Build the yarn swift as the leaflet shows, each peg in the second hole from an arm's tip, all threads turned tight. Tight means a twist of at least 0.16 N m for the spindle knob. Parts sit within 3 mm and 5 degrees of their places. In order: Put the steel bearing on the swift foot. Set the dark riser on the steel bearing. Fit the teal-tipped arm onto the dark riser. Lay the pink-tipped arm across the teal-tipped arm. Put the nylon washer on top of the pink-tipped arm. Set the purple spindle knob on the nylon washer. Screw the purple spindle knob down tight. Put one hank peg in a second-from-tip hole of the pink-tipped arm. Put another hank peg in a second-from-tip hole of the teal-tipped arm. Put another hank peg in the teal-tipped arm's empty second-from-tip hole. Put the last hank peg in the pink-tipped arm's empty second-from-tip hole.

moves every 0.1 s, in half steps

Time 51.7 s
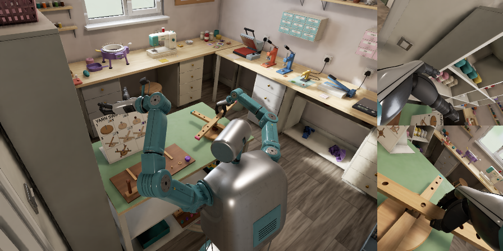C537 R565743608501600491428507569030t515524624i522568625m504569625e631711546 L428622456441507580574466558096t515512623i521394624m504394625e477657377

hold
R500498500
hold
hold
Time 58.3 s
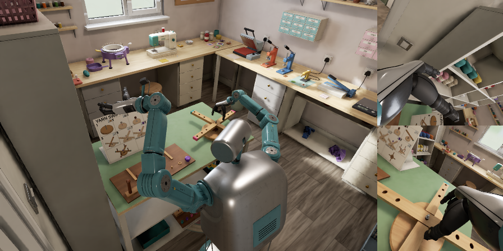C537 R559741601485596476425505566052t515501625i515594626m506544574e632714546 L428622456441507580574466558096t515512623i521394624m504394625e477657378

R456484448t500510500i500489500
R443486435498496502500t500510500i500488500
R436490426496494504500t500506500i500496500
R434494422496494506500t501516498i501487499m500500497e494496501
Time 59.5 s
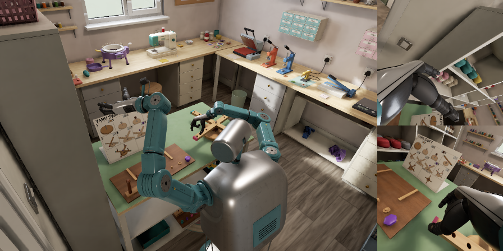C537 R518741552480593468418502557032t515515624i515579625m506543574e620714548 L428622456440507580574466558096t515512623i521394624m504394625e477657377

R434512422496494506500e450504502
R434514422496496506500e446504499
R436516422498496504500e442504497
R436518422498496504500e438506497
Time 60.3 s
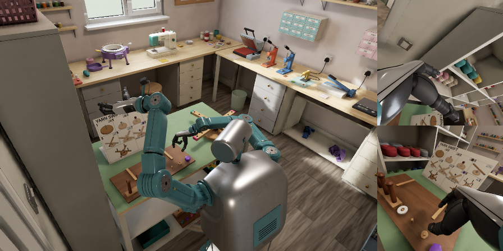C537 R489748518478591464415500553032t515514624i515579625m506543574e592716546 L428622456440507580574466558096t515512623i521394624m504394625e477657377

R438530425
R440532427e428510470
R447536433e436510469
R458538446
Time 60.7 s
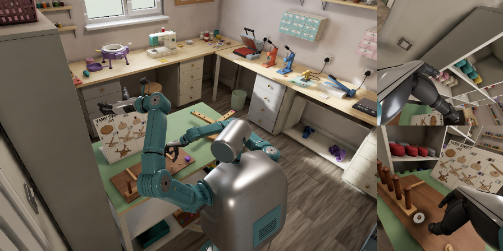C537 R477756503478591464415500553032t515514624i515579625m506543574e577718539 L427622456440507580574466558096t515512623i521394624m504394625e477657377

R471534463
R484526479
R495516492
R500508498
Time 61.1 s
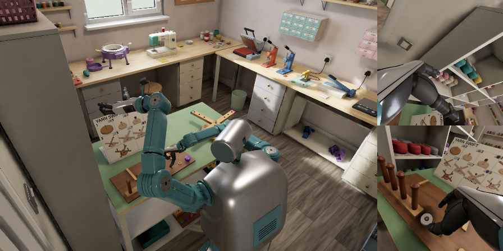C537 R474761499478591464415500553032t515514624i515579625m506543574e572721536 L428622456440507580574466558096t515512623i521394624m504394625e477657377

hold
R500500500
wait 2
R498504498
R496512496
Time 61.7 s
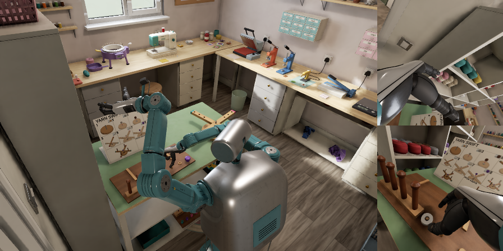C537 R474761498478591464415500553032t515514624i515579625m506543574e572722536 L428622456441507580574466558096t515512623i521394624m504394625e477657377

R493526491
R491534485
R491538483
R491538487t500504500i500498500
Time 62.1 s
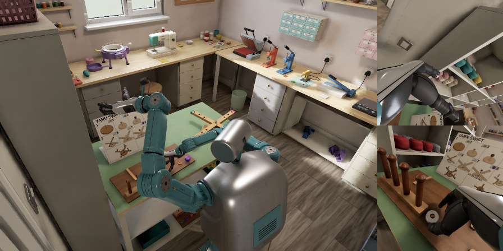C537 R472769496478591464415500553032t515515624i515579625m506543574e570726534 L428622456440507580574466558096t515512623i521394624m504394625e477657377

R493530489t500506500i500495500
R497518494
R498508498t500504500i500496500e498498500
Rt500503500i500496500
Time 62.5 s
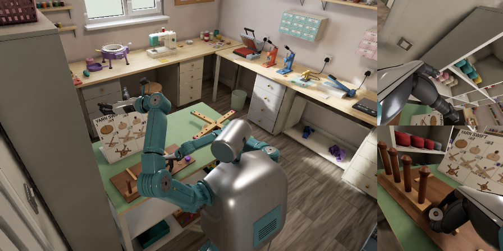C537 R471772494478591464415500553023t515520624i516573625m506543574e568728533 L428622456441507580574466558096t515512623i521394624m504394625e477657377

Rt500503500i500496500
Rt500503500i500496500
Rt500504500i500496500
hold
Rt500504499i500496499
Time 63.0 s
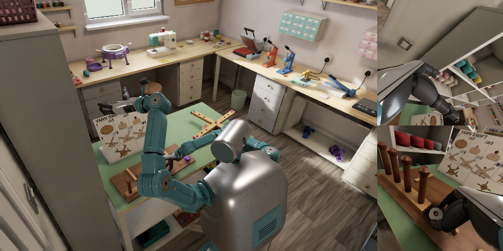C537 R471772494478591464415500553019t515523624i516570625m506543574e568728533 L428622456441507580574466558096t515512623i521394624m504394625e477657377

Rt501510498i501490498m500500497
R500498500t501515496i502485496
R500490500m500500497
R502478500t501515496i502485496m500500497
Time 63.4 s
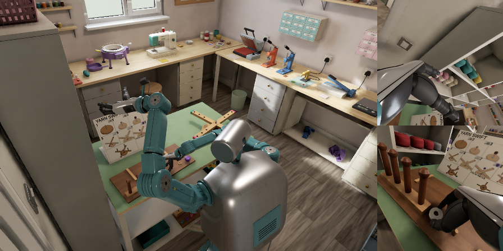C537 R471771494478591464415500553017t515525624i516569625m506544571e568727533 L428622456441507580574466558096t515512623i521394624m504394625e477657377

R509464509500504500500t501515497i501485496m500500497
R520452522500510500500m500500497
R539448543500518500500m500500497
R555450559500522500500e553468535
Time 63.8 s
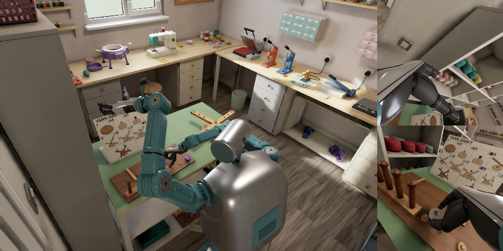C537 R477761501474591467421500561017t515525624i515569625m506544567e573723537 L427622456441507580574466558096t515512623i521394624m504394625e477657377

R564456570500526500500m500500497e563470537
R568462574500528500500e567476534
R570468576500532498500e568480530
R570470576500534498500m500501498e566480524
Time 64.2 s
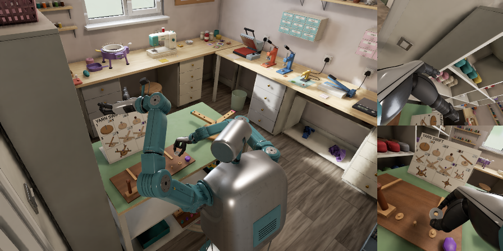C537 R492753517467591473436500577017t515525624i515569625m506544564e587717544 L428622456441507580574466558096t515512623i521394624m504394625e477657377

R570474576498534498500e567484520
R570476578500536500500e567484516
R572480578500538500500e567486514
R572480576500536498500
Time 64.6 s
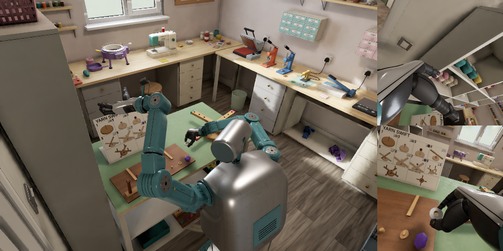C537 R505748532461590481456500590017t515525624i515569625m506545563e602714548 L428622456441507580574466558096t515512623i521394624m504394625e477657377

R572482576500536498500
R572482576500536498500
R572484578500536498500e556488499
R570486578500536500500e554486497
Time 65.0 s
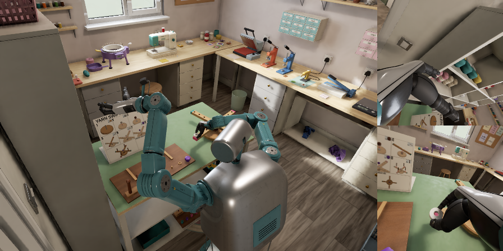C537 R521744550458590492482500598017t515525624i515569625m506545563e615712548 L428622456441507580574466558096t515512623i521394624m504394625e477657377

R572488576500534500500
R572490576500532498500
R572490578500530498500
R572490578500528500500
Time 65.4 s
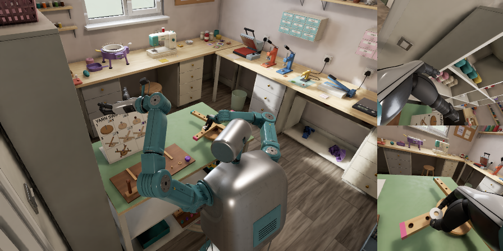C537 R539741569458591503509501600017t515525624i515569625m506545563e627712547 L427622456441507580574466558096t515512623i521394624m504394625e477657377

R572492578500524500500e551498488
R572496578500518500500e551498486
R572498576502510498500e551502484
R572500576502504498500e550506482
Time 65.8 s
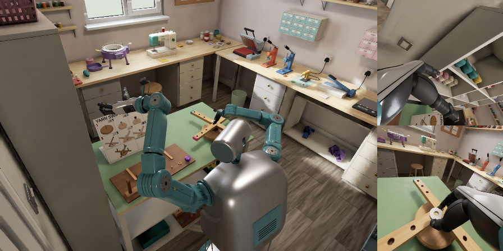C537 R554740586459591508520500598017t515525624i515569625m506545563e639712544 L427622456441507580574466558096t515512623i521394624m504394625e477657378

R563504567e542506483
R552508555t500515496
R535510537
R520508524
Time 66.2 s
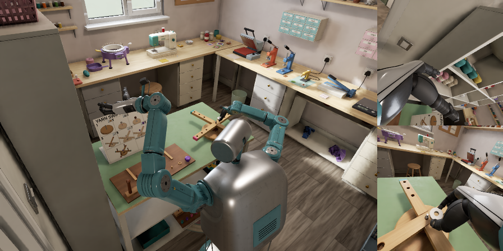C537 R564742597459591508520500598017t515525624i515569625m506545563e646714541 L428622456441507580574466558096t515512623i521394624m504394625e477657377

R509504511
hold
hold
hold
hold
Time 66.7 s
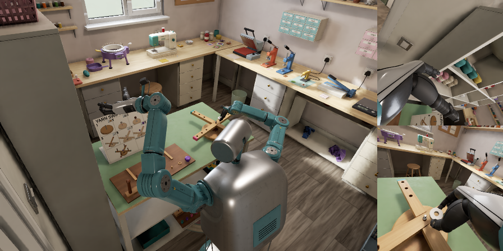C537 R565742597459591509520500598017t514525624i515569625m506545563e646714541 L428622456441507580574466558096t515512623i521394624m504394625e477657377

R492502499
R484506501
R472512502
R468516503
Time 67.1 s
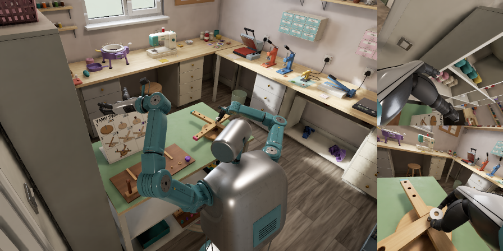C537 R561744598459591508520500598017t514525624i515569625m506545563e644714542 L428622456440507580574466558096t515512623i521394624m504394625e477657377

R476522502
R488526501
R496526500
R498524500
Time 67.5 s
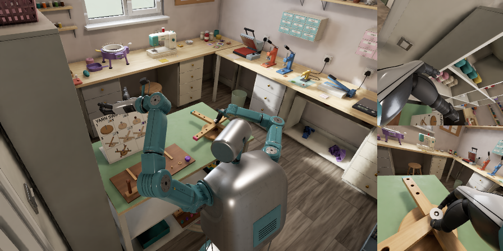C537 R558749598459591509520500598017t514525624i515569625m506545563e641716543 L428622456441507580574466558096t515512623i521394624m504394625e477657377

R500520500
R500516500
R500508500
hold
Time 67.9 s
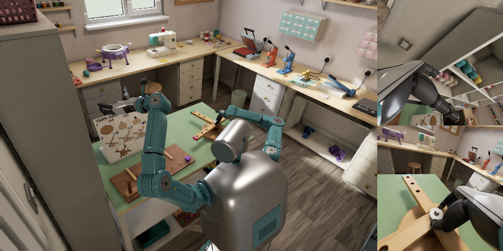C537 R558752598459591509520500598017t515525624i515569625m506545563e641717543 L428622456441507580574466558096t515512623i521394624m504394625e477657377

hold
R500500500
hold
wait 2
Rt501512497i502487497
